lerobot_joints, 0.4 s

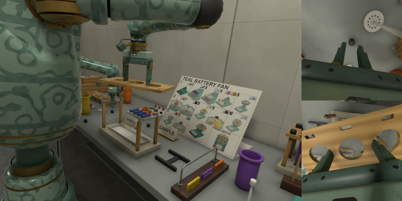R joints 97 30 -97 121 122 -102 103, 357 -89 264, 0 -1 -100, -33 94 0, 93. L joints 52 43 -68 83 89 -94 33, 476 288 49, 0 0 -100, 54 84 0, 29. Torso joints 407. Base. Camera -97 -669 395, 66 71 -26, 74 -66 7
{"right_j1.pos": 97.4, "right_j2.pos": 30.5, "right_j3.pos": -96.5, "right_j4.pos": 120.8, "right_j5.pos": 121.8, "right_j6.pos": -102.2, "right_j7.pos": 102.8, "right_grip.pos": 85, "left_j1.pos": 52.0, "left_j2.pos": 42.8, "left_j3.pos": -67.7, "left_j4.pos": 82.6, "left_j5.pos": 89.3, "left_j6.pos": -93.9, "left_j7.pos": 32.6, "left_grip.pos": 26, "t1.pos": 406.9, "forward.pos": 0.0, "left.pos": 0.0, "turn_left.pos": 0.0}

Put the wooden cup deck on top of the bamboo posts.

{"right_j1.pos": 89.4, "right_j2.pos": 24.3, "right_j3.pos": -100.9, "right_j4.pos": 116.9, "right_j5.pos": 109.3, "right_j6.pos": -96.3, "right_j7.pos": 119.6, "right_grip.pos": 77, "left_j1.pos": 52.0, "left_j2.pos": 42.9, "left_j3.pos": -67.6, "left_j4.pos": 82.8, "left_j5.pos": 89.4, "left_j6.pos": -94.0, "left_j7.pos": 32.7, "left_grip.pos": 26, "t1.pos": 406.2, "forward.pos": 0.1, "left.pos": -0.1, "turn_left.pos": 0.0}
